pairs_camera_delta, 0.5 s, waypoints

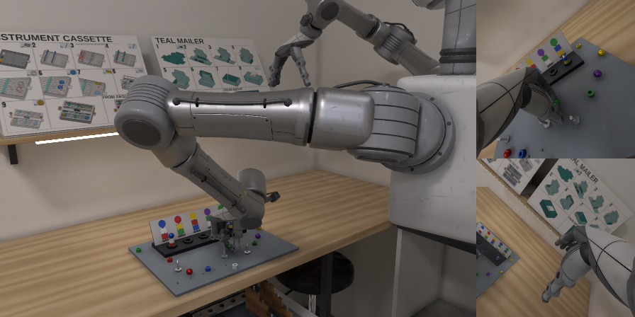R 151 -228 1161, 3 97 23, -73 -14 67, 104, tips 9 -10 133, 25 112 135, 7 113 135, -11 113 131. L -23 246 1068, 1 97 24, 61 18 -77, 2, tips 18 -38 122, 18 -65 124, 6 -47 77, -11 -44 69. Base. Camera 497, -2 -97 -23

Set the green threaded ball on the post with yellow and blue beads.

R: position x=+1 y=+0 z=+0 rotation rx=+0.1 ry=+0.0 rz=+0.1 thumb thumb_x=+0 thumb_y=+0 thumb_z=+0 | L: position x=+0 y=-62 z=+42 rotation rx=-0.7 ry=-28.5 rz=-6.7 grip=-2 thumb thumb_x=+0 thumb_y=-6 thumb_z=-2 index index_x=+1 index_y=+6 index_z=-2 middle middle_x=+0 middle_y=+0 middle_z=-5 ring ring_x=+0 ring_y=-1 ring_z=-5 | base forward=+0 left=+0 turn_left=+0.0
